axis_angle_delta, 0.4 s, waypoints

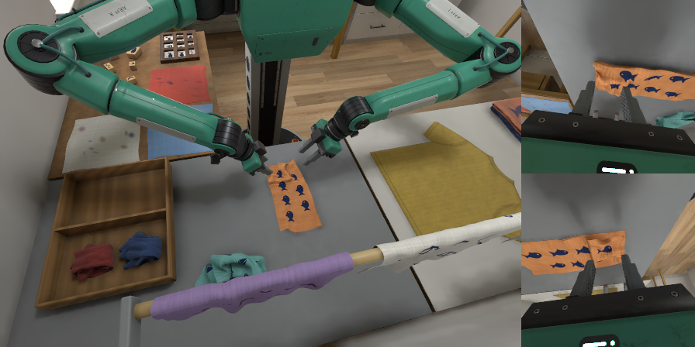R 417 -146 72, -3 55 -83, -100 -5 0, 41. L 409 -12 72, -4 -54 -84, 100 -6 -1, 40. Base. Camera 826 -283 719, -50 15 -85, 24 97 3

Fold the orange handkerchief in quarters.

right position: -0.8 1.1 -0.6; rotation: 0.36 -0.02 -0.93 3.2
left position: -0.2 -0.1 -0.4; rotation: -0.61 0.02 0.80 4.4
